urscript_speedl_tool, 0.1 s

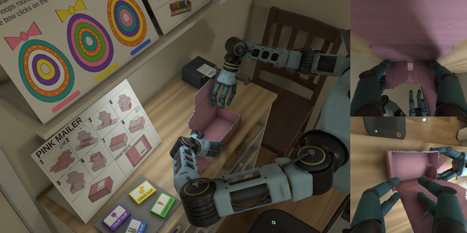R 178 956 970, -19 90 -38, -56 -42 -72, 35, tips 18 -25 131, 19 26 131, -19 26 131, -19 -26 131. L 119 1037 831, 45 63 64, -82 0 58, 78, tips 18 50 135, 19 -44 135, -19 -54 134, -19 62 132. Base. Camera 1066, 0 73 68, 100 1 0

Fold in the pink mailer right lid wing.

speedl(in_tool([0.000, 0.000, 0.000, 0.00, 0.00, 0.00]), a=5) # right
rq_move(175) # right
set_thumb([0.000, 0.000, 0.000]) # right
set_index([0.000, 0.000, 0.000]) # right
set_middle([0.000, 0.000, 0.000]) # right
set_ring([0.000, 0.000, 0.000]) # right
speedl(in_tool([0.000, 0.000, 0.000, 0.00, 0.00, 0.00]), a=5) # left
rq_move(111) # left
set_thumb([0.000, 0.000, 0.000]) # left
set_index([0.000, 0.000, 0.000]) # left
set_middle([0.000, 0.000, 0.000]) # left
set_ring([0.000, 0.000, 0.000]) # left
set_base([0.000, 0.000, 0.00])
